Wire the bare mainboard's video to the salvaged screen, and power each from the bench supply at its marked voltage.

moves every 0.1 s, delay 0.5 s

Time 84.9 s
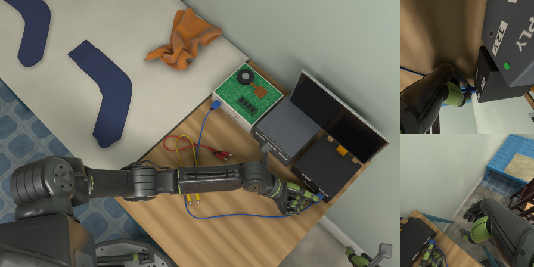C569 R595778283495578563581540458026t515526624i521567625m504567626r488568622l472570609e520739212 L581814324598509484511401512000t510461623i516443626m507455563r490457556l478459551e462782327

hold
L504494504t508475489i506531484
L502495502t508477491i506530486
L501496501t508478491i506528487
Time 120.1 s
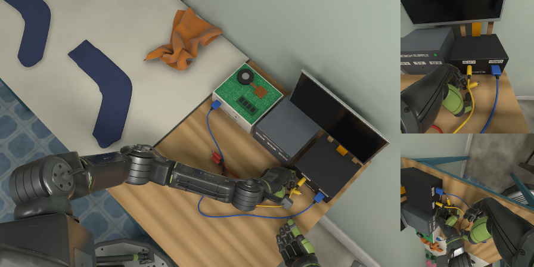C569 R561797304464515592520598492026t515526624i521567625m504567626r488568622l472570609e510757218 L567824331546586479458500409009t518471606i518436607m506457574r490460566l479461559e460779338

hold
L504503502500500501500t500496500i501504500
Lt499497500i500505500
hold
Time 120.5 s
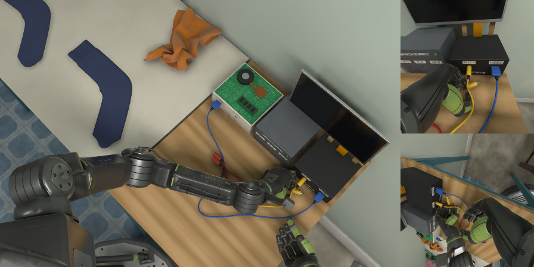C569 R561797303464515592520598492026t515526624i521567625m504567626r488568622l472570609e510757218 L567824331547586481463500407009t518470606i518436607m506457574r490460566l479461559e461780337

Lt499498501i500499501
Lt500499500i500501500m500500499
Lt500497498i501504498m500500497r500500498l500500498
Lt500495497i501506497r500500497l501500497
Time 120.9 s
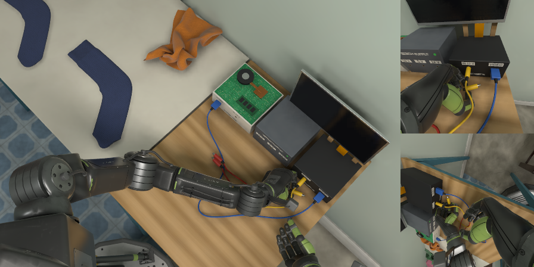C569 R561797303464515592520598492026t515526624i521567625m504567626r488568622l472570609e510757218 L569824331548586483466500406003t518467606i518441607m506457574r490460566l479461559e462779334

L499500502t500494498i501506498m500500497r500500497
L497497502m500500497r500500497l501499498e499497506
L493495503m500500497r500500497l500500498
L489493504
L486494505t500495498m500500497r500500497l500500498
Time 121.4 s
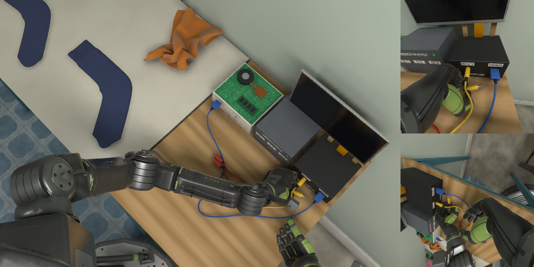C569 R561797304464515592520598492026t515526624i521567625m504567626r488568622l472570609e510757218 L569824331548586483466500406001t518466606i519443607m506457574r490460566l479461559e463779334

L485494505t500497499i500503499m500500497l500499498
L484494505r500499499
L485493504r499498500
L491495503l500500501
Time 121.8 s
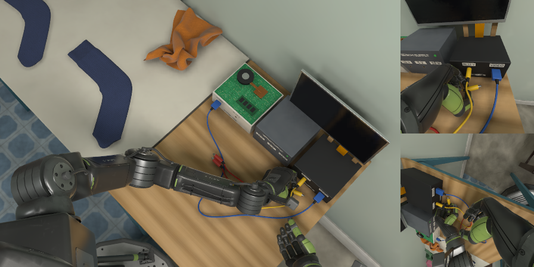C569 R561797304464515592520598492026t515526624i521567625m504567626r488568622l472570609e510757218 L568824332547587483466500406000t518466606i519445608m506456569r490460561l479460555e462779336

hold
L499499499
Lm500500501
hold
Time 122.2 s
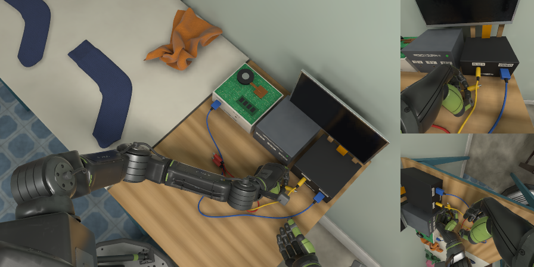C569 R561797304464515592520598492026t515526624i521567625m504567626r488568622l472570609e509757218 L562821334547586482466500406000t517466606i519445608m506456566r490460559l479460553e456780340

hold
L490499504500498500500
L481499509500496500500
L477500513500494500500
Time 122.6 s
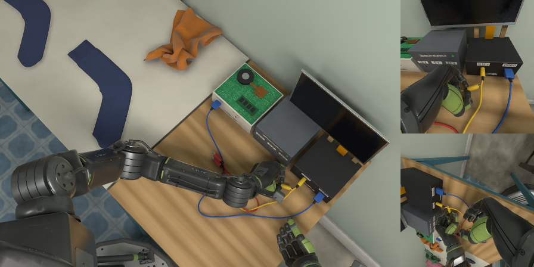C569 R561797304464515592520598492026t515526624i521567625m504567626r488568622l472570609e509757218 L560821335547586482466500406000t517466606i519445608m506456566r490458559l478460554e454780341

L478501512500494500500
L485506508500496500500e490501505
L493509503t500498499
L498507500t500499500i500501500
Lt500501500i500499500
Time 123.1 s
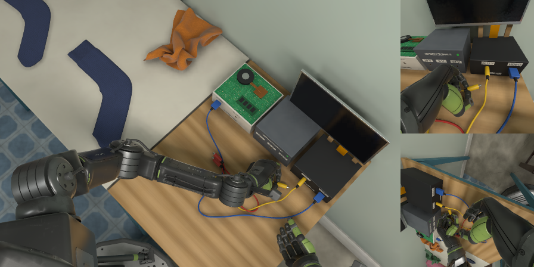C569 R561797304464515592520598492026t515526624i521567625m504567626r488568622l472570609e509757218 L556821337547586484468499405000t517466606i519445608m506456566r490458559l478460554e451781343

Lt500504501i500497500
Lt500506501i499495500
Lt500508501i499490500m500500502r500501503l500500502
Lt500508501i499490500m500500505r500502503l500500503
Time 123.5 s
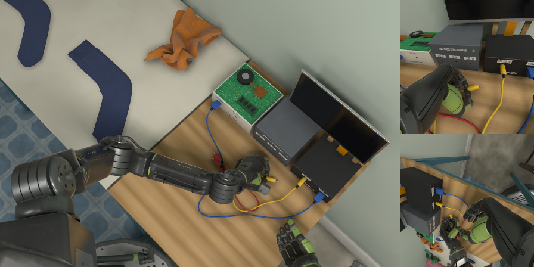C569 R561797304464515592520598492026t515526624i521567625m504567626r488568622l472570609e509757218 L549823341548586486474499403000t517466606i519445608m506456566r490458559l478460554e445782345

Lt499506500i499492499m500500506r500502503
Li499495500m500500505r500501503
Lt499500500i500501500r500500504l501501503
Lt500496499i501505499m499500500r500499502l501501502
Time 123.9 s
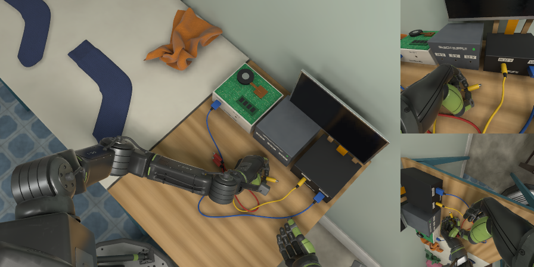C569 R561797304464515592520598492026t515526624i521567625m504567626r488568622l472570609e509757218 L549824341548587486474499403004t518468606i518442608m506456567r490458559l478460554e445782344

Lt500493498i501508498m500500497r500499498l501500498
Lt500493498r500500497
Li501504499m500500497r500500497
Lt500497500i500503500m500500497r500500497l500500498
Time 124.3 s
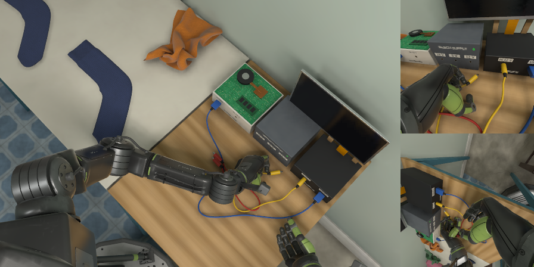C569 R561797304464515592520598492026t515526624i521567625m504567626r488568622l472570609e509757218 L549824341548587486474499403016t518475606i517431607m506457573r490460563l478460557e445782344

Lt500503502i499496502m500500502r500500502l500502503
Lm500499504r500501503l500501504
Lr500500502
Lt500502501m500500502r500500502
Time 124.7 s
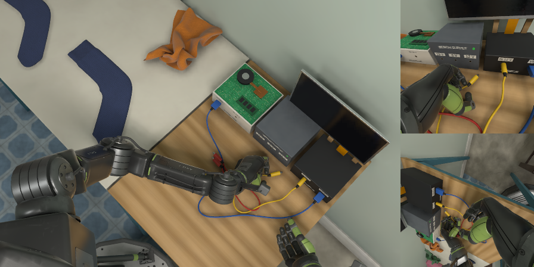C569 R561797304464515592520598492026t515526624i521567625m504567626r488568622l472570609e509757218 L549824341548587486474499403007t518469605i518438606m506457571r490460563l479460556e445782344

Li500499501m500500502
L500498499500498500500t499504501i499496501
L501495499500494500500t499505500r500499501
L503492500500490499500t499503500
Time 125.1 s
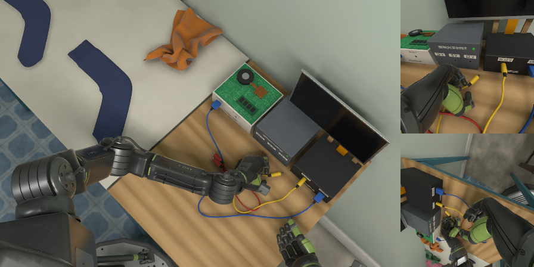C569 R561797304464515592520598492026t515526624i521567625m504567626r488568622l472570609e509757218 L549824341548587486474499403008t518469606i518437607m506457572r490460564l478461558e445782344

L504490501500486499500t500500499i500500499
L505491501500483500500t500499500
L506495501500482500500i500501500
L506499502501483500500t500499500
L506500502501484500500
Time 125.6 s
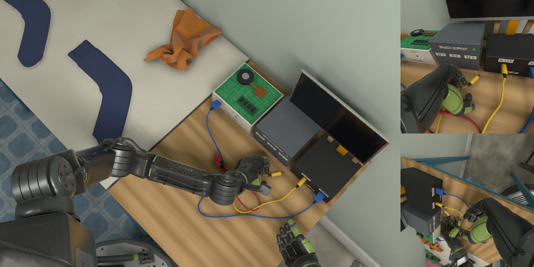C569 R561797304464515592520598492026t515526624i521567625m504567626r488568622l472570609e509757218 L550823341549587488478499403014t517474607i517432608m506456574r490460566l478461559e446782343

L505501501500487500500
L504504501500491500500
L503507501500495500500
L502508500e507497498
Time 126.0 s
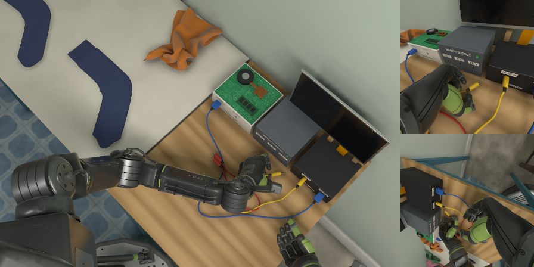C569 R561797304464515592520598492026t515526624i521567625m504567626r488568622l472570609e509757218 L552821342551586499501499400015t517474606i517432608m506456574r490460566l478461559e453783335

L501506500e505497500
L500504500e503498500
hold
hold
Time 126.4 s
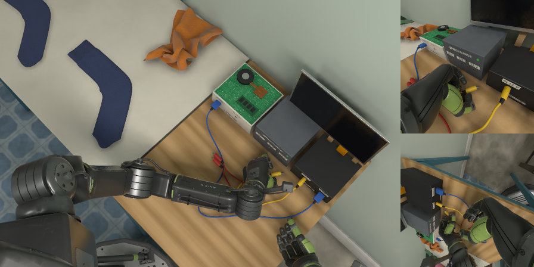C569 R561797304464515592520598492026t515526624i521567625m504567626r488568622l472570609e509757218 L555822344549586510520500402014t517473606i517433608m506456574r490460566l478461559e461782329

L499504500500501501500t500500501
L499504500500502501500t500496501i500504501
L499504500500502500500
Lt500496500i501505500
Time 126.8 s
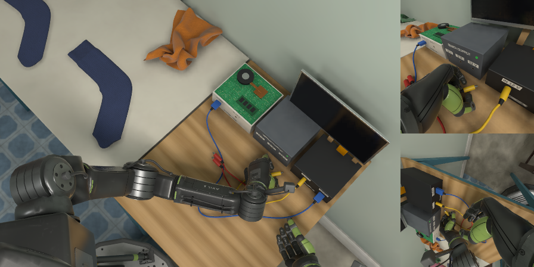C569 R561797304464515592520598492026t515526624i521567625m504567626r488568622l472570609e509757218 L556824344550586511522500402013t517473606i517433607m506456574r490460566l478461559e462781328

Li501505500
Li501505500
Lt499498500i500504500
Lt499503501i500504501
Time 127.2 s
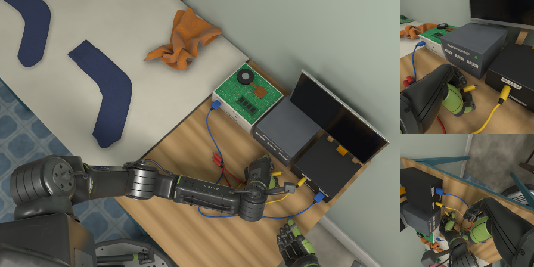C569 R561797304464515592520598492026t515526624i521567625m504567626r488568622l472570609e509757218 L556824344550586510520500402011t518471606i517435608m506456574r490460566l478461559e462781329

Li500504501
Li500504501
Li500505500
Li500505500
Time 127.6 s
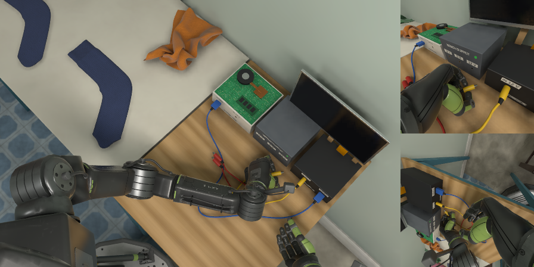C569 R561797304464515592520598492026t515526624i521567625m504567626r488568622l472570609e510757218 L556824344550586510520500402005t518469606i519440607m506456574r490460566l478461559e462781329

Lt499500500i500501500
Lt500497500i501502499m500500499r500500499
Lt500495499i501504498m500500497r500500497l501500498
Lt500494498i501505497
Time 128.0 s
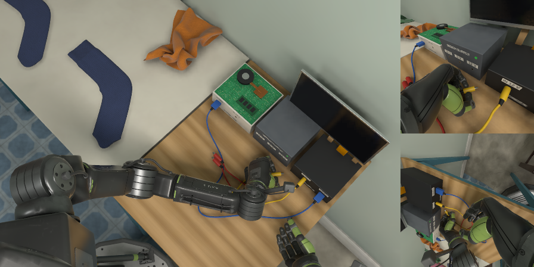C569 R561797304464515592520598492026t515526624i521567625m504567626r488568622l472570609e510757218 L556824344550586510520500402005t518470606i519445608m506456574r490460566l478461559e462781329

L498500499t500494498i501507497m500500497r500500497l501499497
L497497499m500500497r500500497
L496493500t499495497m500500497r500500497l500500498
L494489499t499495497m500500497r500500497l500500498
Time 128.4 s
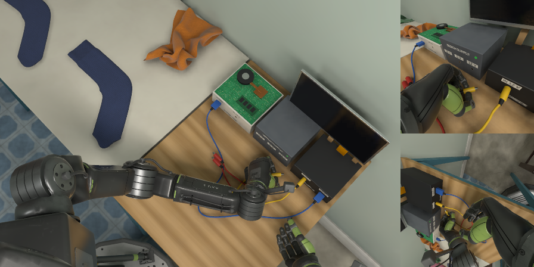C569 R561797304464515592520598492026t515526624i521567625m504567626r488568622l472570609e510757218 L556824344550586510520500402003t518469606i519446607m506456574r490460566l478461559e462781329

L493487498t499497498i500506497m500500497r500500497l500500498
L493487498t499498499m500500497r500499498l500499498
L495492499
Lt500498498i501506497
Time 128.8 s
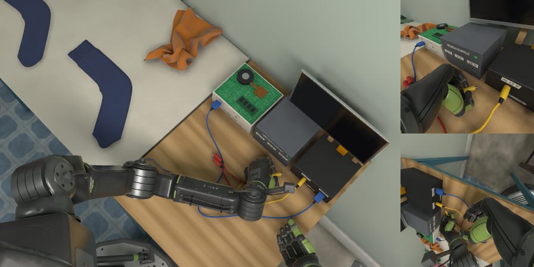C569 R561797304464515592520598492026t515526624i521567625m504567626r488568622l472570609e509757218 L555824344549586510520500402001t519467607i520446609m506456570r490460562l479460556e461782329

L499499499m500500501l500500501
hold
L499498499499500500500t499497498i501507497r500500501
L499497499497497499500t500494497i502509495r500499500
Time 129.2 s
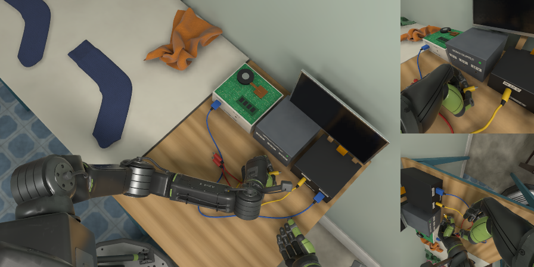C569 R561797304464515592520598492026t515526624i521567625m504567626r488568622l472570609e509757218 L553819344550586510520500402001t518467607i519445609m506456566r490459559l479460553e459782330

L499496500494494497500t500491495i502512493m500500499r500499499l500500499
L499495500491491496500m500499498r499499498l500499498
L498494500488489495500i501512492r499499498e505498501
L498494500488488494500t501490494m500499498r500499498l500499498e505496506
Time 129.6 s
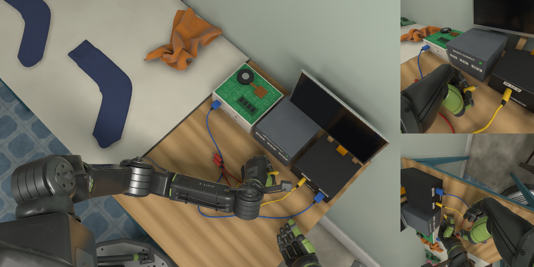C569 R561797304464515592520598492026t515526624i521567625m504567626r488568622l472570609e509757218 L553819344549586510520500402001t518467607i519445609m506456566r490459559l478459554e459782330

L498494501488488494500e504498503
L499495501488488493500e502500496
L499496500488487492500e501501493
L500497501489487492500
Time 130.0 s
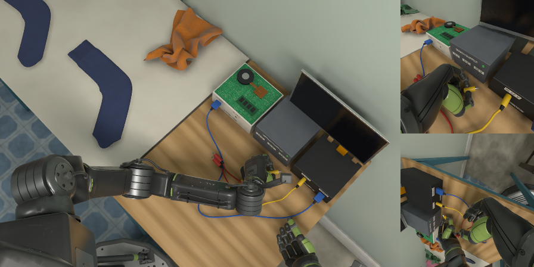C569 R561797304464515592520598492026t515526624i521567625m504567626r488568622l472570609e509757218 L553818344552585506529488405001t518467607i522446609m506455565r490458558l478459553e460782329

L500498501490488492500
L500499502490488491500
L500500502490488491500
L501501502491488491500
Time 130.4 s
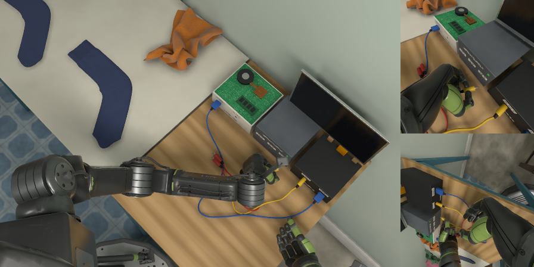C569 R561797304464515592520598492026t515526624i521567625m504567626r488568622l472570609e509757218 L553816344560580501544468416001t518466607i520446609m506455563r490457556l478458551e460782330

L502501502492489491500
L501500502494491492500
L500500501495494495500
L499499500497497497500
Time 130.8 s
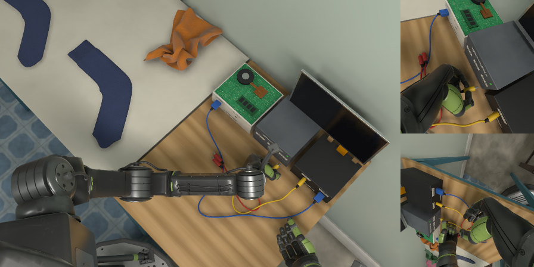C569 R561797304464515592520598492026t515526624i521567625m504567626r488568622l472570609e509757218 L554815345570572502553450431001t518466607i520446609m506455563r490457556l478458551e460783327

hold
hold
hold
L500499500498501503500
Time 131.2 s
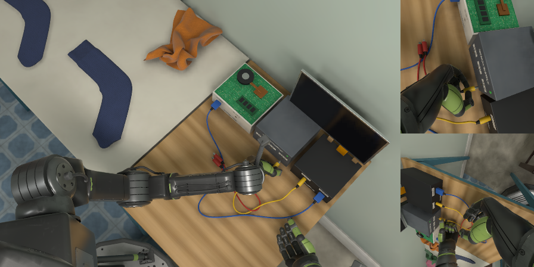C569 R561797304464515592520598492026t515526624i521567625m504567626r488568622l472570609e509757218 L555816346577563506555437446001t518466607i520446609m506455563r490457556l478458551e459784323

L500499501495503506500
L500498502493504507500
L500498502492504508500
L501498503494503507500
L501499503496503504500
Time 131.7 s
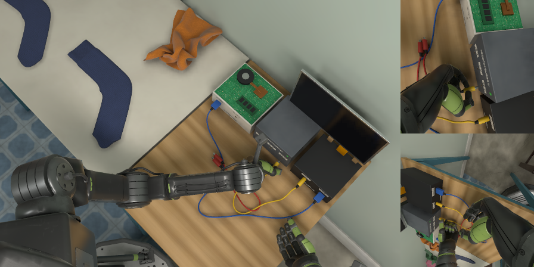C569 R561797304464515592520598492026t515526624i521567625m504567626r488568622l472570609e509757218 L555816346578562506555435448001t518466607i520446609m506455563r490457556l478458551e458785323

hold
L500498500
hold
hold
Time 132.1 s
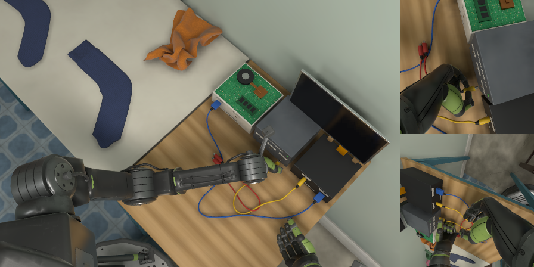C569 R561797304464515592520598492026t515526624i521567625m504567626r488568622l472570609e509757218 L555816347572569496559436451001t518466607i520446609m506455563r490457556l478458551e463782325

L500499500501499499500t502490494m500500499
L501499501502498498500t502489493i502513492
L501499502
L502498502
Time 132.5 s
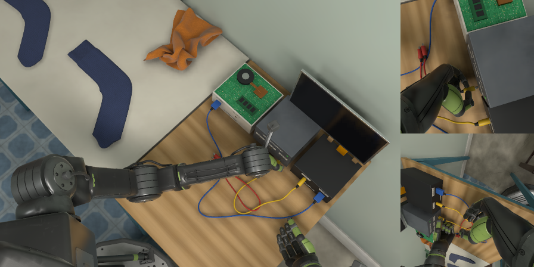C569 R561797304464515592520598492026t515526624i521567625m504567626r488568622l472570609e509757218 L555816348569572491560436452001t518466607i520446609m506455563r490457556l478458551e465781326

L503497503
L502498504t501488493i503514491
L502498504t502486491i504516489
Lt502483490i504518488
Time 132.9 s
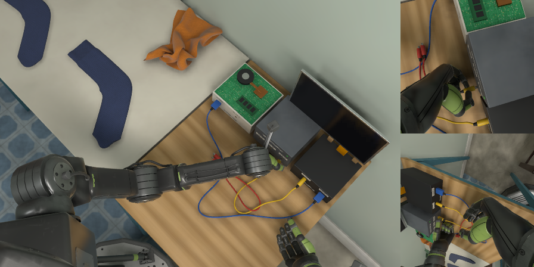C569 R561797304464515592520598492026t515526624i521567625m504567626r488568622l472570609e509757218 L556816348570571493560436452001t519466607i519446609m507455563r490457556l478458551e465781326

Lt503481488i505520485
Lt503479486i505522483
Lt504477484i506523481
L502498504
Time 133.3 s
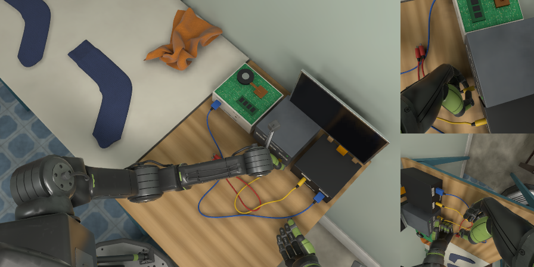C569 R561797303464515592520598492026t515526624i521567625m504567626r488568622l472570609e509757218 L557816349570571493560436452001t518466607i519446609m507455562r490457556l478458551e465780326

L503498506t503477484
L504498507
L505497508
L505496508
L506496509
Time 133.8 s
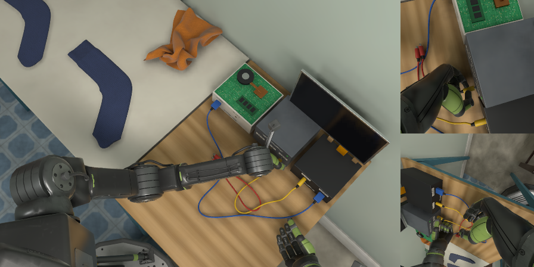C569 R561797303464515592520598492026t515526624i521567625m504567626r488568622l472570609e509757218 L557816349570571493560436452001t518466607i519446609m507455562r490457556l478458551e466780326

hold
hold
hold
hold
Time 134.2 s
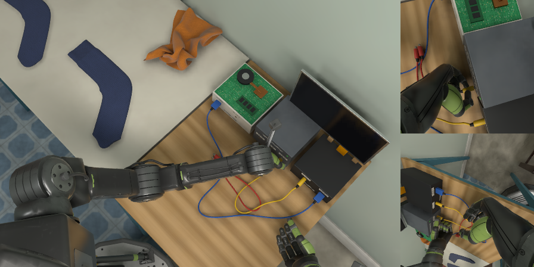C569 R561797303464515592520598492026t515526624i521567625m504567626r488568622l472570609e509757218 L558816349570571493560436452000t517465606i519445609m507455562r490457556l478458551e466779327

L501497503
L500497501t504479485i506523481e499500504
L498498499
L497499498t504480486i506523482
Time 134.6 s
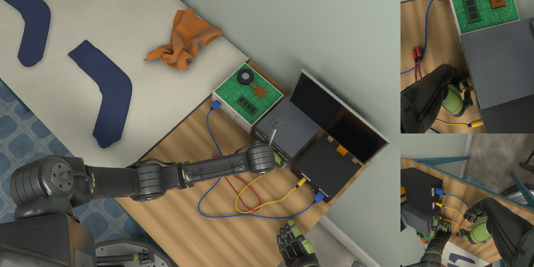C569 R561797303464515592520598492026t515526624i521567625m504567626r488568622l472570609e510757218 L558816350570571493560436452000t516465606i519445609m507455562r490457556l478458551e467779327

hold
L498498498
hold
Lt502480486i505522483
hold
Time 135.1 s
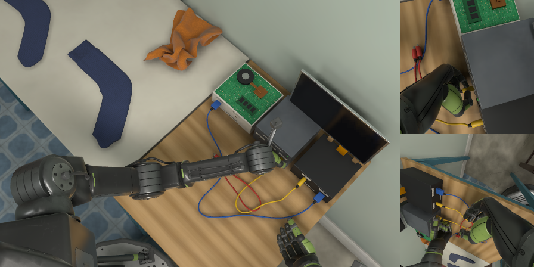C569 R561797304464515592520598492026t515526624i521567625m504567626r488568622l472570609e510757218 L558816350570571494560436452000t517465607i519445609m507455562r490457556l478458551e466779328

L499498499
L500498500t502484490i504517488
Lt500494497i501507497
Lt500501500i500499500
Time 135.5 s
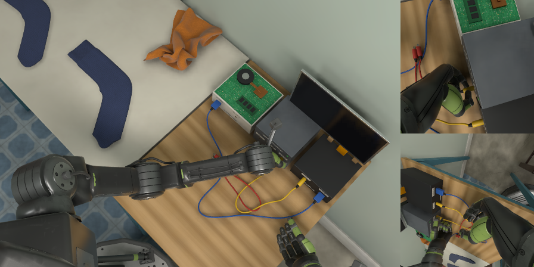C569 R561797304464515592520598492026t515526624i521567625m504567626r488568622l472570609e509758218 L558816350570571494560436452000t518465607i519446609m507455562r490457556l478458551e466780327

Lt500503500i500497500
Lt501505500i500495499
Lt500510501i499489498m500501505r500501502l501502502
L499499499t500505500m500502507r500502506l500501503
Lt500500499i499496499m500502507r500501504l501502505
L498498499t500497499m500500506
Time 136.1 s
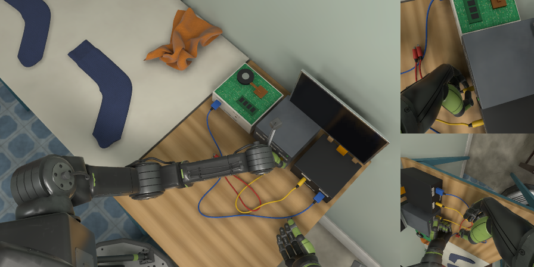C569 R561797304464515592520598492026t515526624i521567625m504567626r488568622l472570609e509758217 L558816350570571494560436452001t517466607i518445610m507455562r490457556l478458551e466779328

L494495499m500500505r500500502l500500502
L489491498t500501500i500498500l500500502
L486486498r500500502
L485483498r500500502l500500502
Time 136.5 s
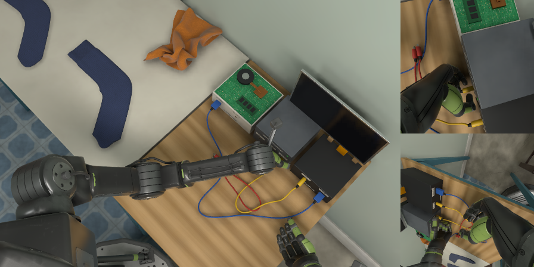C569 R561797304464515592520598492026t515526624i521567625m504567626r488568622l472570609e509758218 L558816350570571494560436452014t518475608i518434608m507456567r490458559l478460553e467779328

L486478497r500500502
L487474496
L490477497r500501502l501500501
L493484498
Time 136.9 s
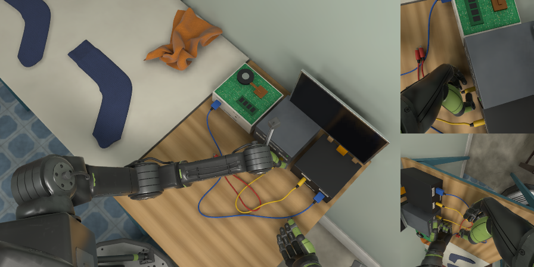C569 R561797304464515592520598492026t515526624i521567625m504567626r488568622l472570609e509758217 L556814350570571494560436452012t518472607i517434608m507457574r490459562l478460557e465780328

L496492499
L498496499
hold
Ll500501500
